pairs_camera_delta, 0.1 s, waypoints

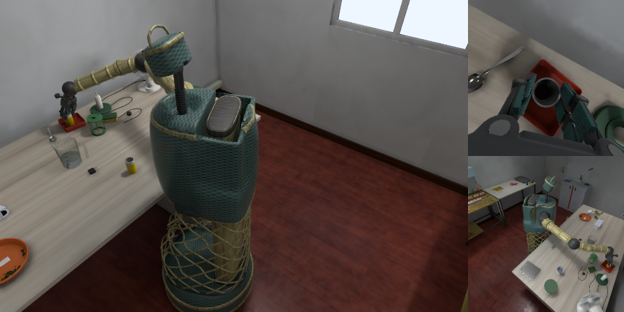R -1054 -267 2242, -41 55 73, 43 -59 68, 47. Base. Camera 1350, 0 -76 -65

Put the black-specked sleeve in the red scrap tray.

position x=+1 y=+0 z=+1 rotation rx=+0.0 ry=+0.8 rz=+0.3 grip=+20 | base forward=+0 left=+0 turn_left=+0.0
